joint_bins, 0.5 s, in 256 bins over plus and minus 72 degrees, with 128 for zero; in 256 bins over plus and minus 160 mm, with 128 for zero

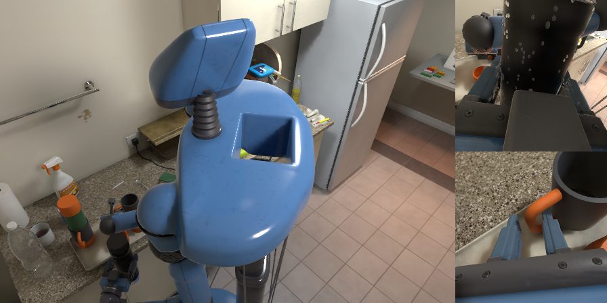R joints -17 15 64 -53 -77 -86, 565 -248 913, 33 -72 -62, -91 -42 0, 32. L joints 13 -13 99 89 -98 -94, 361 52 1067, 7 -100 -1, -100 -7 1, 75. Torso joints 827. Base. Camera -125 657 2167, 12 -75 -65, -99 -15 0

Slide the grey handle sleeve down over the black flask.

129 129 125 128 130 129 0 128 128 128 128 128 128 177 128 128 128 128
